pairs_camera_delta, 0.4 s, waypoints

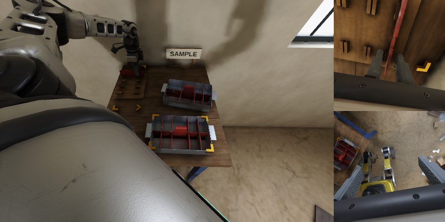R 354 -1 11, 0 59 81, 74 54 -40, 110. L -162 -220 686, 0 59 81, 2 -81 59, 26. Base. Head 42 54. Camera 467, 0 -59 -81

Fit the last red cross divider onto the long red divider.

R: position x=+0 y=+0 z=+0 | L: position x=+0 y=+0 z=-1 rotation rx=+0.1 ry=+0.1 rz=+0.0 grip=-26 | base forward=+0 left=+0 turn_left=+0.0
